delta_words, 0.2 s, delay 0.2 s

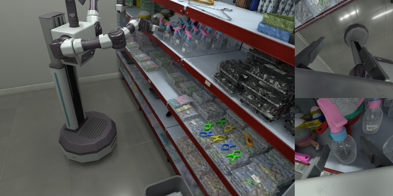R 130 457 1560, 70 31 64, 67 0 -74, 87. L -189 426 1603, 0 100 0, -28 0 -96, 104. Camera 1592, 2 59 81, 100 -4 0

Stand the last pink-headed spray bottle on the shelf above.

R left 14 up 2 near 12 tipaway 0 L tipaway 0
